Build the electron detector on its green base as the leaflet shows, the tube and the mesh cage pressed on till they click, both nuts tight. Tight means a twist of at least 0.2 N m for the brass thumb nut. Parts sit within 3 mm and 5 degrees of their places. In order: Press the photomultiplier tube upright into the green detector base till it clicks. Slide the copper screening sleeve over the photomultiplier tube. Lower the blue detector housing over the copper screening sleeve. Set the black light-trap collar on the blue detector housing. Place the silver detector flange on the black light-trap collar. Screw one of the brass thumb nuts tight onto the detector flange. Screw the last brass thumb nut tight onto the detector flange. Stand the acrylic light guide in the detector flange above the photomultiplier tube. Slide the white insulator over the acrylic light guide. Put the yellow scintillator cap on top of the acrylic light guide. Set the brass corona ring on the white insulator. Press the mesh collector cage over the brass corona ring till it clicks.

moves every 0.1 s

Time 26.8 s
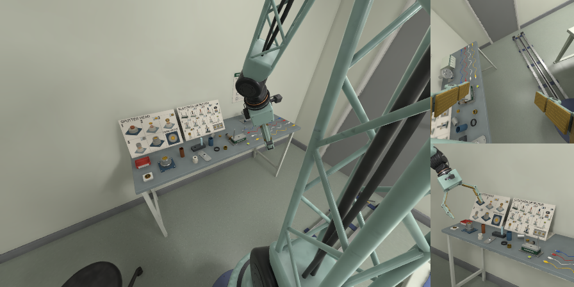C538 R561597402540583539509539408176e536442287

hold
B500497500
B500489500
B500478500
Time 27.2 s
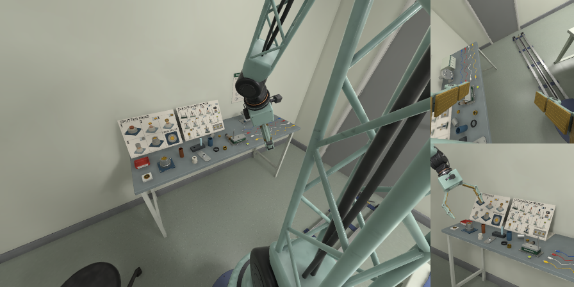C538 R561597402540583539509539408176e535442287

B500467500
B500457500
B500449501
B500443501
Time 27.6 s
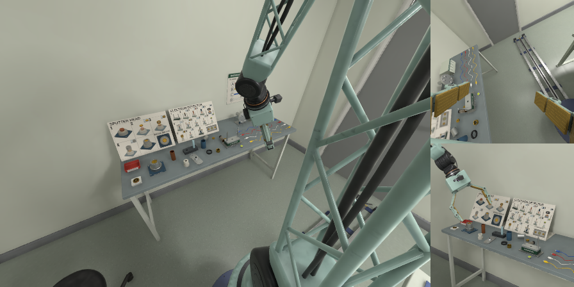C538 R561597402540583539509539408176e534442286

B500438501
B500436500
B500435500
B500436501
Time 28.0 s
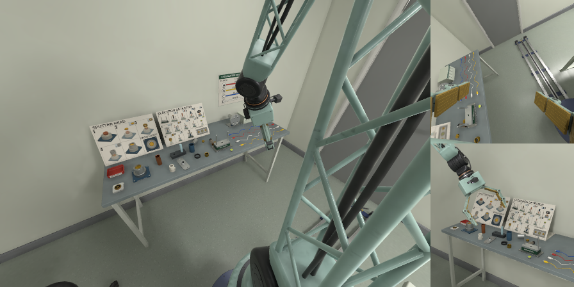C538 R561597402540583539509539408176e533442286

B500439501
B499444500
B499451500
B500460501
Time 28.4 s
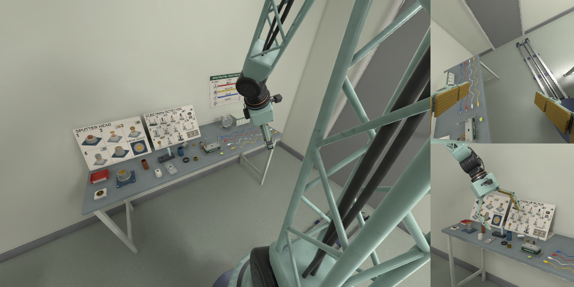C538 R561597402539583539509539408176e534442286

B500470501
B500481500
B500491500
hold
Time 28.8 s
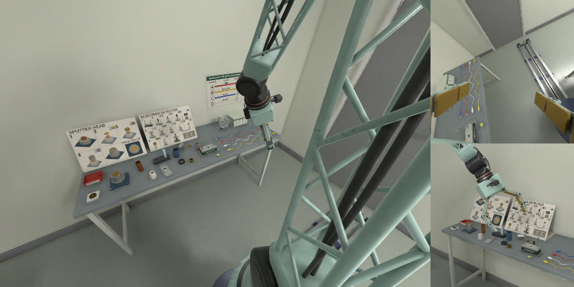C538 R561598402539583539509539408176e536442287

hold
hold
hold
hold
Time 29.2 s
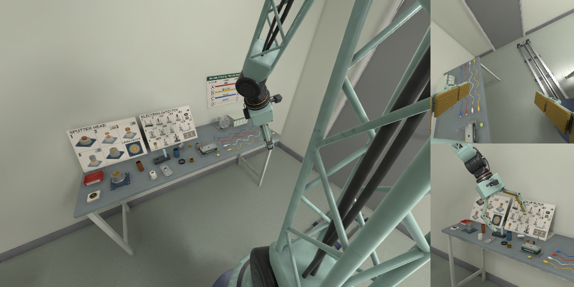C538 R561597402540583539509539408176e536442287

R493504506
R486508514500499501460
R476514524500499503460
R469517529500500506460
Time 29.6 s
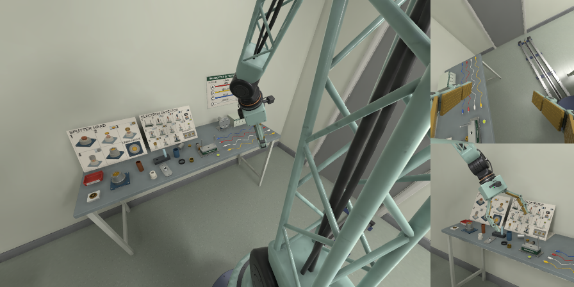C538 R554601409538584539508539408159e534443294

R463519534502503510460
R461520536504506515460
R461520537506509518460
R461520538507510520460
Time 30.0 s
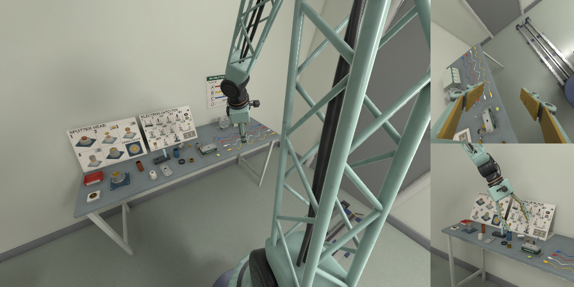C538 R538610423525588540489543411101e531447310

R461520537507510520460
R461520536507511521460
R460519537506511521470
R461520538506511520500
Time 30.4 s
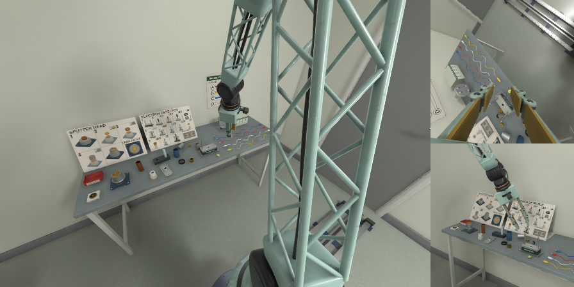C538 R521618439509590543462543418050e528452324

R462519538506511520500
R461520537506511520500
R461519537506511519500
R461520537506511519500
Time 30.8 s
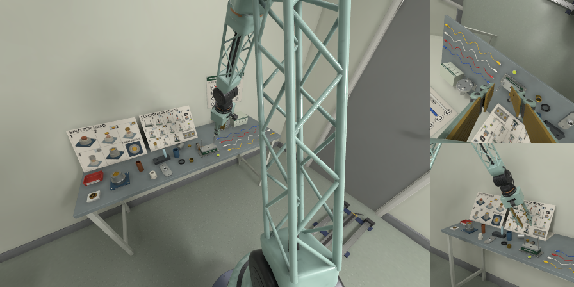C538 R505627454495587549439536429050e524459339

R460520537506511519500
R461519537506511519500
R461519537505511518500
R462520538505511518500
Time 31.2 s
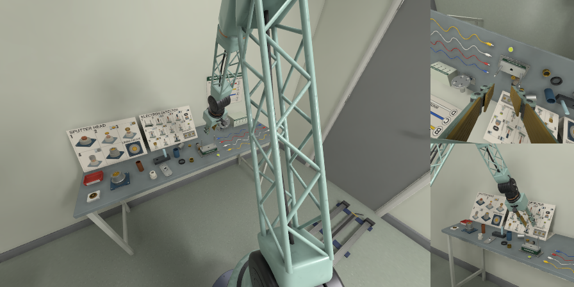C538 R489635470484582555420522443050e519469354

R461520537506512518500
R461519537506511517500
R462518537506510515500
R463519537506508514500
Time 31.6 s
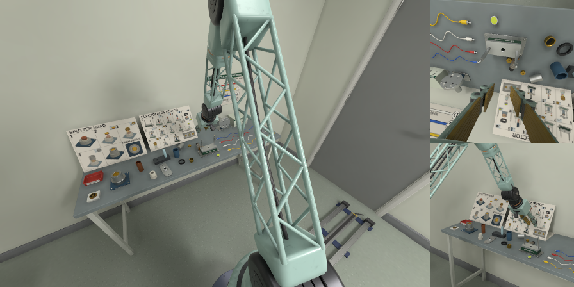C538 R472643485476574562409506458050e511480368

R465522534505505510500
R471522528504503507500
R481520518
R492516508
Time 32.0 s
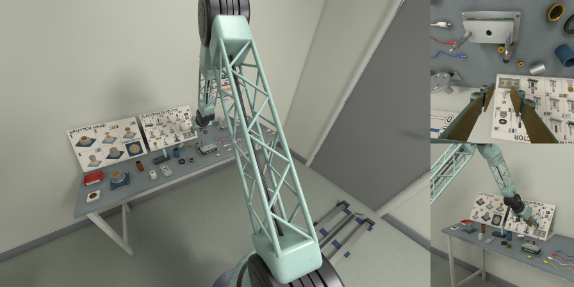C538 R462652495473571566407500462050e504492378

R499509502
R501503500501499501500
hold
hold
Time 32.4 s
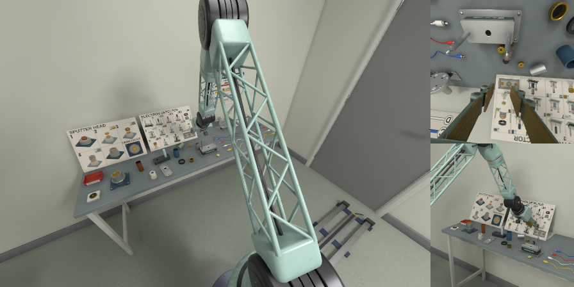C538 R462654495472570566408500461050e503494380

R500509499500500500496
R500517498500501500500
R501528496500502500500
R501533495500502500500
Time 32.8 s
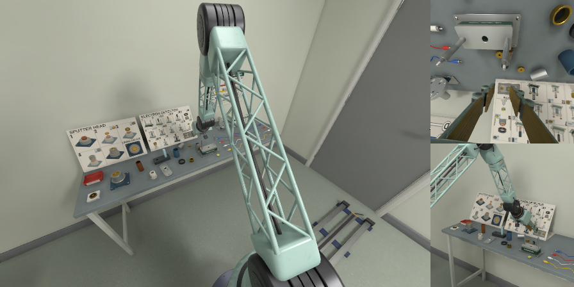C538 R462662494473570566407500463046e502498384

R502538495499502499500
R502539495499502499500
R502537494
R501533495500501500500
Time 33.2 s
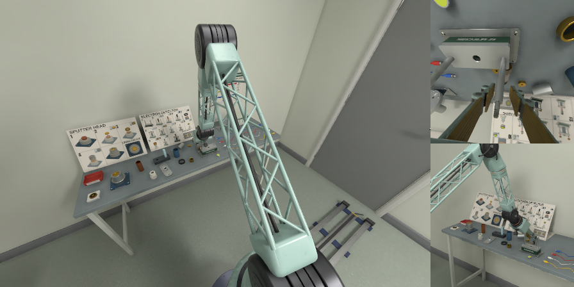C538 R463678492475571566406500465046e498508391

R500526497
R500517497
R501508498
hold
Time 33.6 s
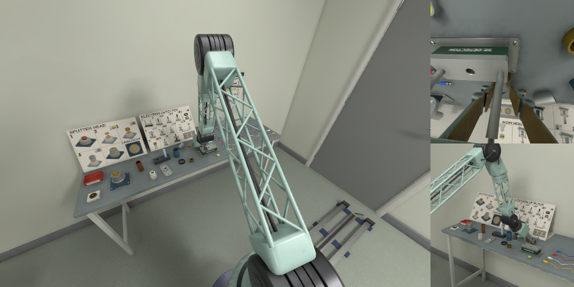C538 R463684491475571566406500465046e497514394

hold
R500500500500500500460
R500500500500500500460
R500500500500500500460
R500500500500500500460
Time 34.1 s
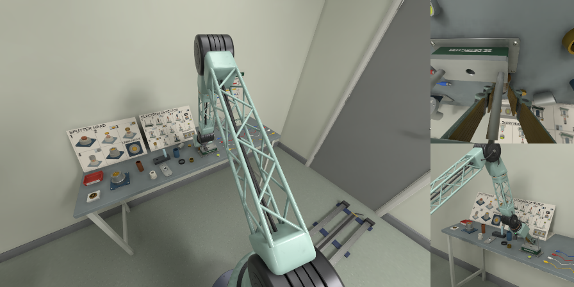C538 R463684491475571566406500465028e497514395

R500500500500500500471
hold
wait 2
R499490501
R498479501500501500500
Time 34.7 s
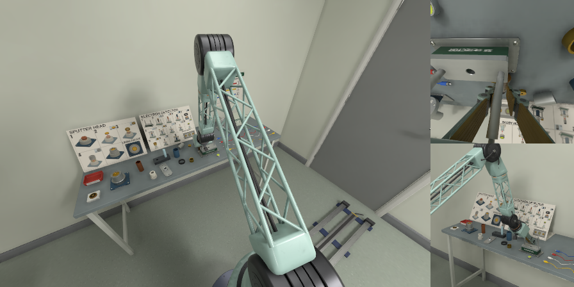C538 R463683491475570567406500465026e497513394

R497467501498506502500
R497462501497511505500
R499466501494519508500
R501473500492525511500
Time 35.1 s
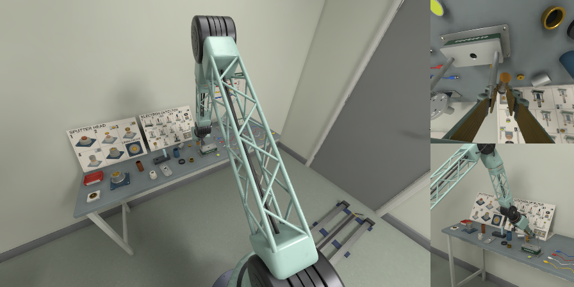C538 R462669492480572567402491480026e496503386

R502480499491528514500
R503481498491528515500
R504482497491528517500
R505483496491528518500
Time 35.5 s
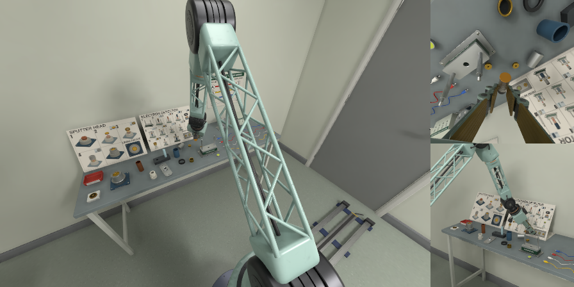C538 R463661491489577563407469522026e495496379

R506483495491527519500
R508485494490526520500
R509487494490525521500
R511488493490526523500
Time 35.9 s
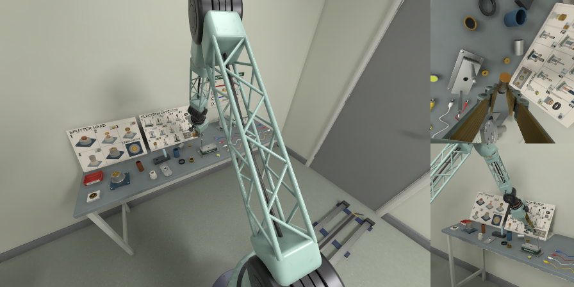C538 R466654488490582556435452559026e499490375

R513489492490527524500
R513492492490526523500
R511495493492520518500
R509499494494515514500
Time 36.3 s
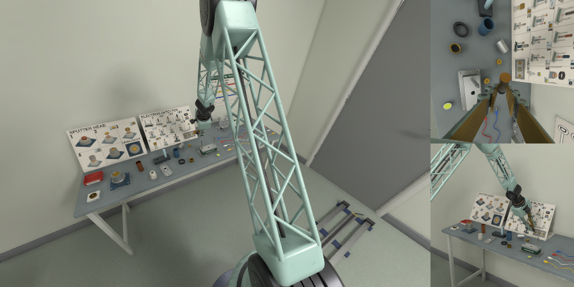C538 R471650485483585550477447582026e506486373

R508499495496513512500
R508498495496513512500
R512502488494517516500
R512494497494524521500
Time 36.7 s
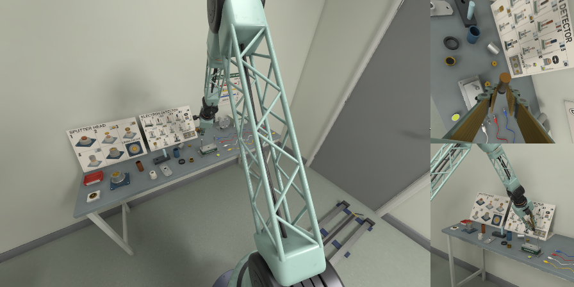C538 R474649483478584549506451587026e511484372

R516504486492526524500
R516503486490529525500
R515501492494528524500
R516506488492528523500
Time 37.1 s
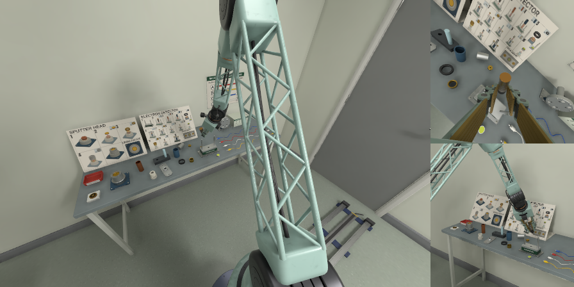C538 R480650479469580551554471579026e518483372

R516507488494528522500
R517513488494528520500
R515518490494524515500
R509520494496514508500
